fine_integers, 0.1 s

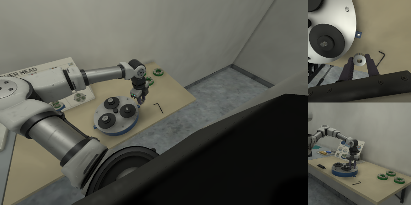R 622 -155 112, 0 -1 -100, 53 -85 1, 31. Base. Camera 236 -35 602, 54 -29 -79, -47 -88 0
62206,-15491,11157,30091,8686,-54,3062,0,0,0

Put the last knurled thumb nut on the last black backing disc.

62295,-12142,11857,28235,13681,-126,0,6,-15,-2
